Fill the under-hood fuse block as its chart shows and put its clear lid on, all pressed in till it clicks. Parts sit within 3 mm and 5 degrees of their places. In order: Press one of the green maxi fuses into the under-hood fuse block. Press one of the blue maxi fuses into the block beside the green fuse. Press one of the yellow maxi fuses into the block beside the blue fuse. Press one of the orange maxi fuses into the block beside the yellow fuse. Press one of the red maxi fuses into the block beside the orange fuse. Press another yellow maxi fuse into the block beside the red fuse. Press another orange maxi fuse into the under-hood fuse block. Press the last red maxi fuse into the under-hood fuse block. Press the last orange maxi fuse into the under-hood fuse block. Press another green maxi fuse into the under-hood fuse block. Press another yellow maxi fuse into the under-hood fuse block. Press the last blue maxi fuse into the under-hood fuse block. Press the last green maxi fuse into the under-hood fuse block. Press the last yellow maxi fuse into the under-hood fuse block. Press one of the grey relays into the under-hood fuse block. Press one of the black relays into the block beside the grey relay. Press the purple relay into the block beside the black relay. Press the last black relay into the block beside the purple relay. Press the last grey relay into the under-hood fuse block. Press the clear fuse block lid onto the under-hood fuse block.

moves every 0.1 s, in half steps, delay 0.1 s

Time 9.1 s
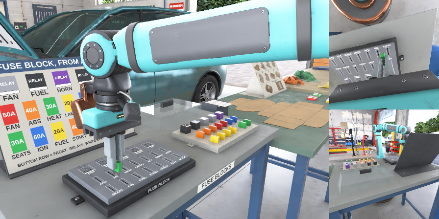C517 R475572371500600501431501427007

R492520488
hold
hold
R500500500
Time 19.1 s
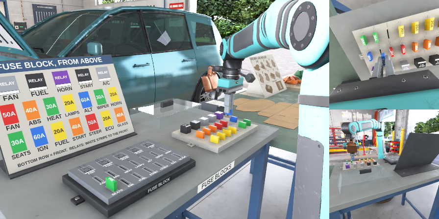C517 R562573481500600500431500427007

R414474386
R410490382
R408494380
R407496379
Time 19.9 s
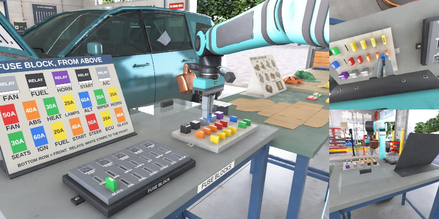C517 R535569447500600501431501427007

R407498379
R407498379
R407498379
R407498379
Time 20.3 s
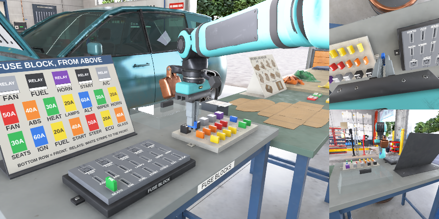C517 R521569429500600501431501427007

R407498379
R407498379
R407498379
R407498379
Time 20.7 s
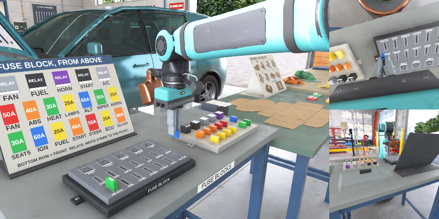C517 R507569411501600501431501427007

R407498379
R406500380
R407500382
R415508390
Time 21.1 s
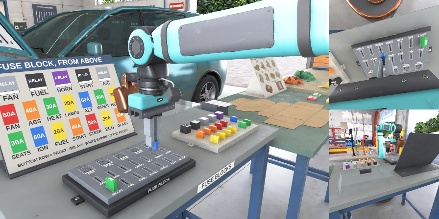C517 R493569393501600501431501427007

R425518403
R444530426
R460536449
R477534470
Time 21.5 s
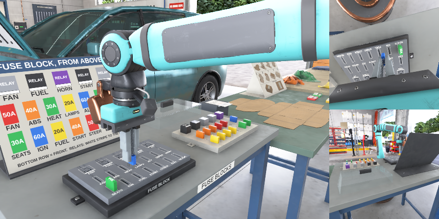C517 R481572379500600501431501427007

R488526484
hold
hold
R501502499
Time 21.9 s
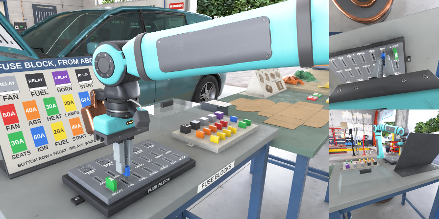C517 R479576376500600500431500427007

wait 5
R503498500
hold
hold
R501502501
R501508501
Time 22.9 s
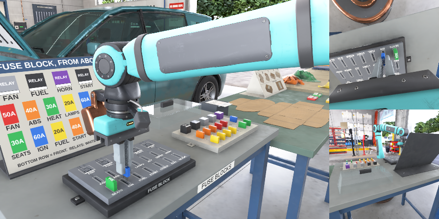C517 R479576376500600500431500427007

R501514501
R501518499
R501524499
R501530499
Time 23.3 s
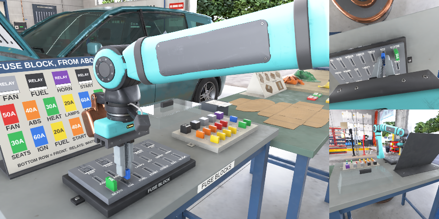C517 R479578376500600500431500427007

R503534500
R503534500
R503530500
R501524499
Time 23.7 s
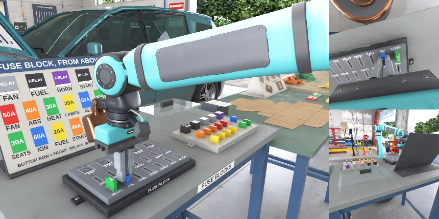C517 R479581376499600500431500427008

R501510499
R501496499
R501494499
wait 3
R503494500500500500516
hold
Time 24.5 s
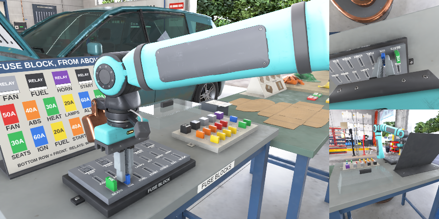C517 R479581376500600500431500428007

hold
R501498499
hold
R501496499
R501492499
R503478500
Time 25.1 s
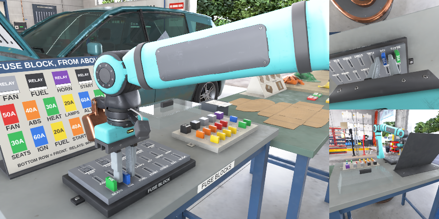C517 R479581376500600500431500428023

R507464504
R525454523
R548452545
R573462571
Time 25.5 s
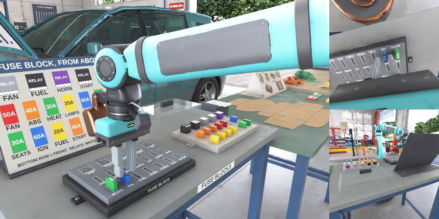C517 R480577377500600500431500427023

R591476590
R601488600
R606494606
R609498606
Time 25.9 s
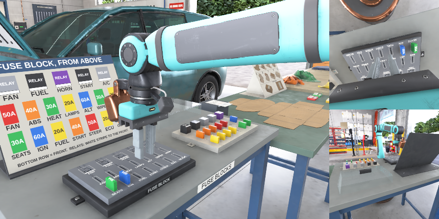C517 R492572389499600500431499428023

R610498607
R610500607
R610498610
R612500609
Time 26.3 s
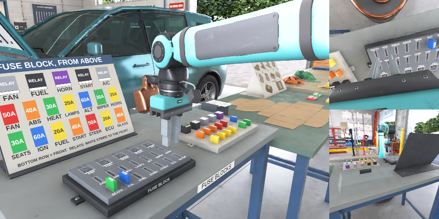C517 R508572405499600500431499428023

R612498609
R611500607
R608500607
R602506602
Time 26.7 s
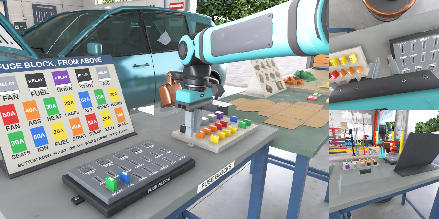C517 R524572422499600500431499428023

R594512593
R576520574
R558526555
R537526533
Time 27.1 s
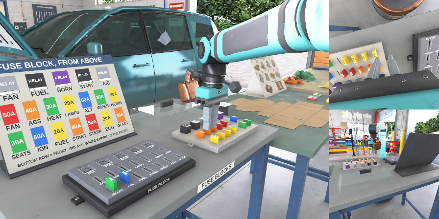C517 R538573436499600500431499428023

R521522519
R510514507
hold
hold
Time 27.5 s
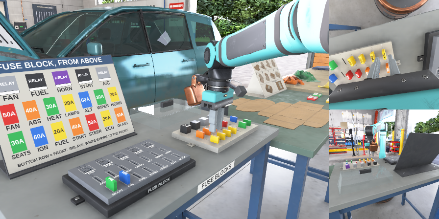C517 R543577441500600500431500428023

hold
hold
R500498497
hold
R500498494
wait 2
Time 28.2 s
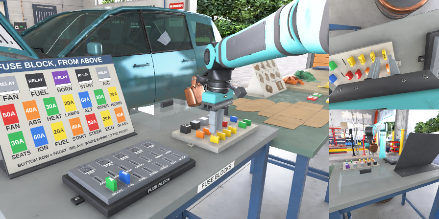C517 R543578441500600500431500428023

hold
hold
R500514497
R500532497
R499540499
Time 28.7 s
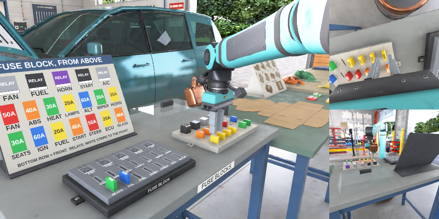C517 R543579441500600500431500428023

R499538499
R500526497
R500516497
hold
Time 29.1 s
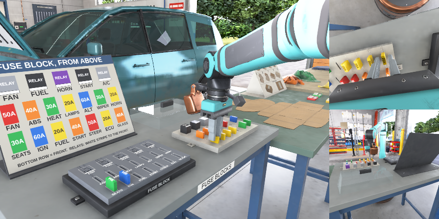C517 R543584441500600500431500428023

hold
hold
R501498499500500500476
hold
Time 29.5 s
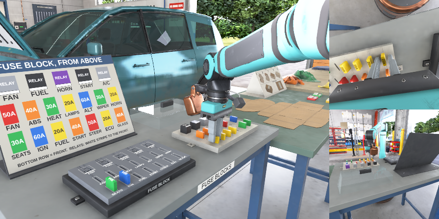C517 R543585441500600500431500428023

hold
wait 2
R500496497
R500486497
R500470497
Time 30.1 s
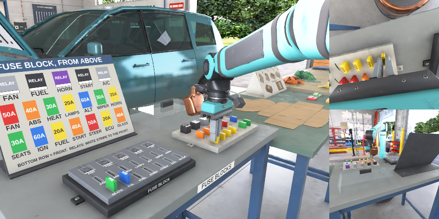C517 R543585441500600500431500428007

R497448494
R490426487
R473418468
R448422442
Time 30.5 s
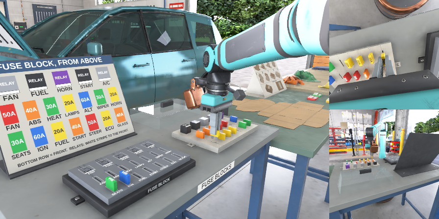C517 R542578440500600500431500428007

R424442417
R406464401
R397482394
R394492391
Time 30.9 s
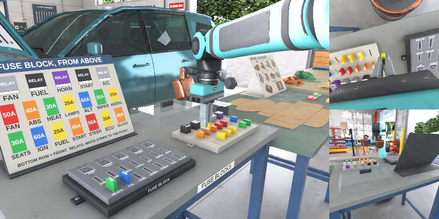C517 R531569429500600501431501427007

R394496388
R394498388
R394498388
R394500388
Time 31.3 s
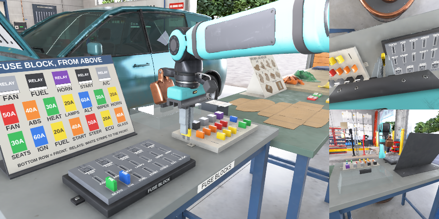C517 R515568412501600501431501427007

R394502388
R394502388
R398506395
R406514404
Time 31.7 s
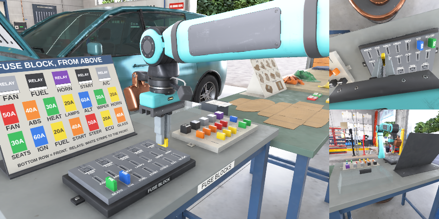C517 R498569396501600501431501427007

R426524422
R445536442
R467538462
R482532478
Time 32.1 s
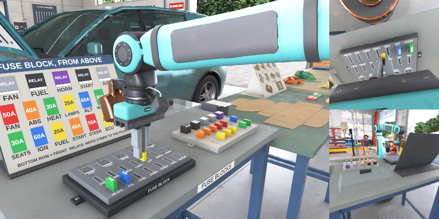C517 R487572384500600501431501427007

R492522488
hold
hold
hold
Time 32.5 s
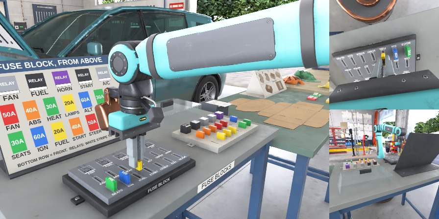C517 R485576382500600500431500428007

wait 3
R501498501
R503498503
hold
R503498500
hold
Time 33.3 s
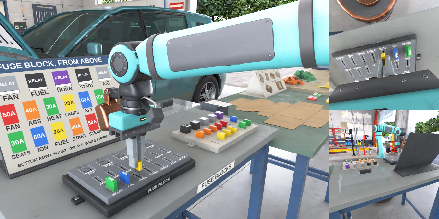C517 R485576383500600500431500428007

hold
R501504499
R501508499
R501514499
R501518499
R501526499
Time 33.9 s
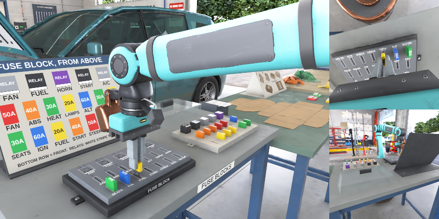C517 R485577383500600500431500428007

R501530499
R501534499
R501534499
hold
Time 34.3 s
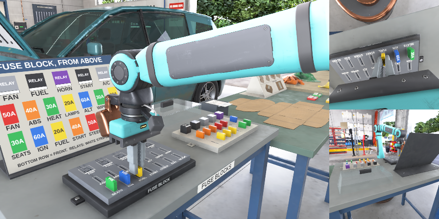C517 R485581383500600500431500428007

R501524499
R501510499
R501496499
R501494499
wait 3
R501492499500500500516
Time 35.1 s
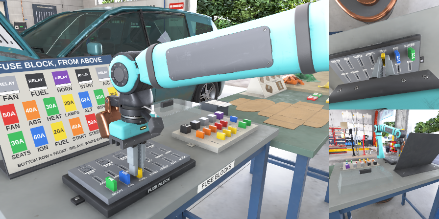C517 R485581383500600500431500428007

hold
hold
hold
hold
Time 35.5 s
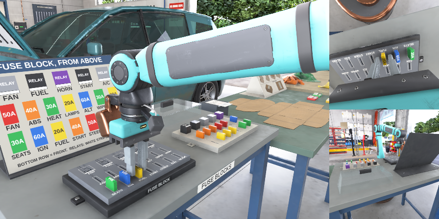C517 R485580383500600500431500428023

hold
R503494500
R504480502
R507462507
R522452529
R541452555
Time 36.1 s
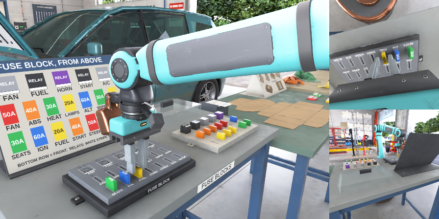C517 R486578383500600500431500428023

R561462585
R577478607
R585488621
R592494628
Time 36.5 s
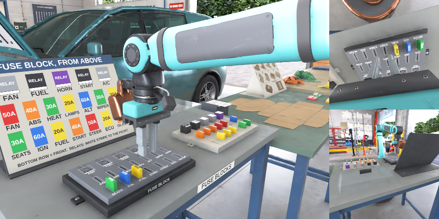C517 R493572393500600500431500428023

R593498630
R594498631
R594498631
R594498631
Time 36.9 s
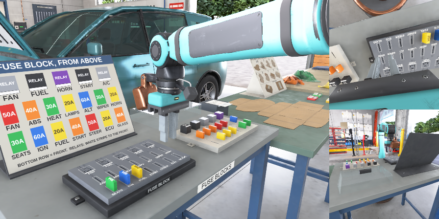C517 R506572413499600500431499428023

R594500631
R593500630
R588504621
R579510609
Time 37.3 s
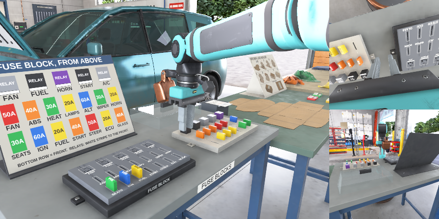C517 R520572433499600500431499428023

R564518588
R548526565
R533528540
R518524522
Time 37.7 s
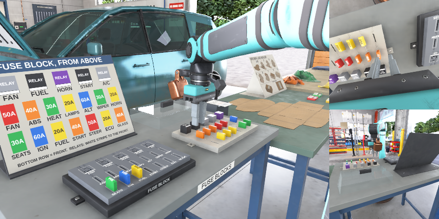C517 R531574448499600500431499428023

hold
hold
hold
hold
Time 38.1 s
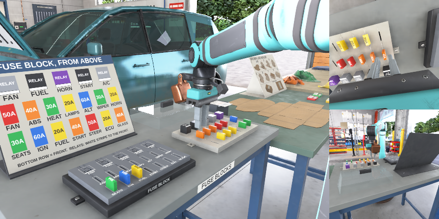C517 R533578451500600500431500428023

R500498497
hold
hold
R499498496
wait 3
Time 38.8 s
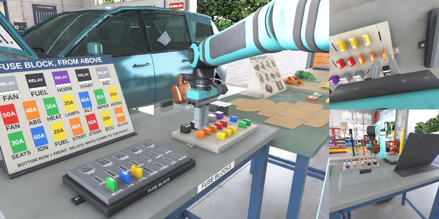C517 R533578451500600500431500428023

hold
R500514497
R500530497
R500540497
R502538496
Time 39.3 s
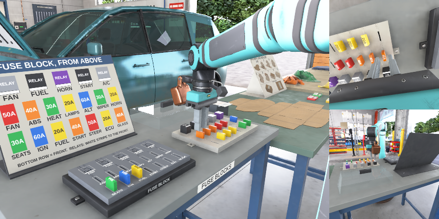C517 R532580451500600500431500428023

R502526496
R501516499
hold
hold
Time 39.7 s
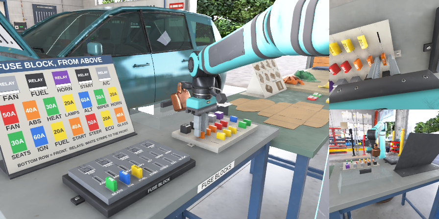C517 R533585451500600500431500428023

hold
R500498497500500500476
hold
hold
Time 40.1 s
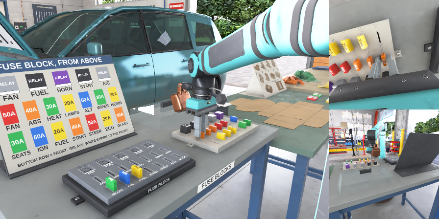C517 R533585451500600500431500428010

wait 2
R502496496
R502492496
R502476496
R499458496
R495434489
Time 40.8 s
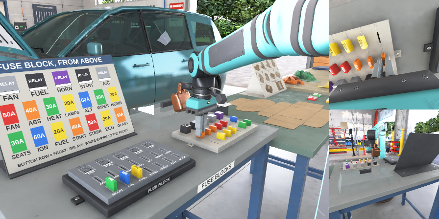C517 R533585450500600500431500428007

R485416476
R465418445
R446432414
R426456388
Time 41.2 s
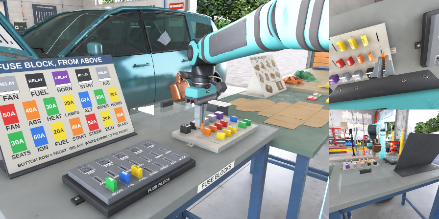C517 R531574448500600500431500428007

R418474373
R416488368
R414496366
R413498365
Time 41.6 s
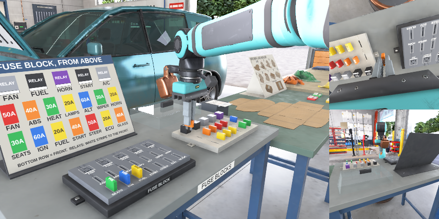C517 R519569431501600501431501427007

R413500365
R413500365
R414502366
R421508376
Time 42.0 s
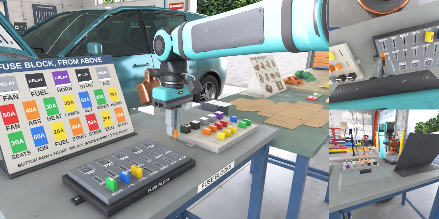C517 R507569413501600501431501428007

R431518392
R447530418
R462538442
R478536465
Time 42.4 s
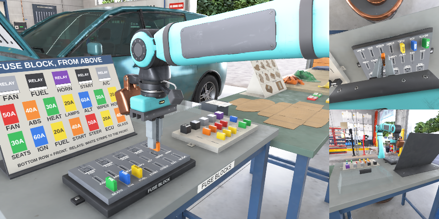C517 R495571393501600501431501427007

R491528481
R497516491
hold
hold
